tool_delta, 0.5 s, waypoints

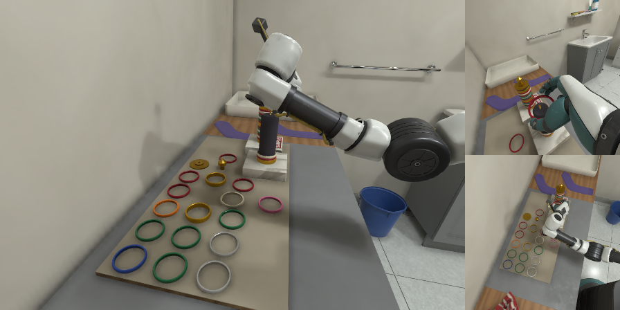R 114 146 692, -32 67 67, 86 -10 51, 62, tips 16 8 124, 24 84 125, 6 87 125, -10 40 63, -21 39 57. Base. Camera 438, 1 45 89, 100 -2 0

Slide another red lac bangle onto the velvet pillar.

R493525544500501500485t500504500i500500500m501498499r500500500l500500500 B500500500
